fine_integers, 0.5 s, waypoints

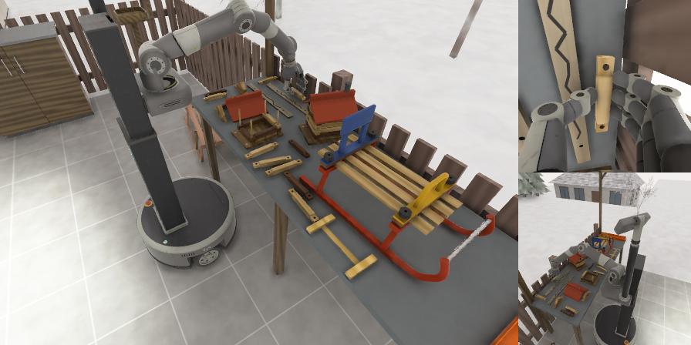R 822 20 54, 28 -2 -96, 96 -7 28, 18, tips 0 -22 175, 30 20 177, 0 19 177, -30 19 178. Base. Camera -172 -1186 867, 37 62 -69, 85 -53 -2
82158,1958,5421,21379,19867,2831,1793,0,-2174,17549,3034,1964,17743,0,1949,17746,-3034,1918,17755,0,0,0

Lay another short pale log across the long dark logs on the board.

79391,1632,12439,21406,19870,2809,348,0,371,16365,3034,608,17274,0,575,17250,-3034,552,17275,1,0,-8
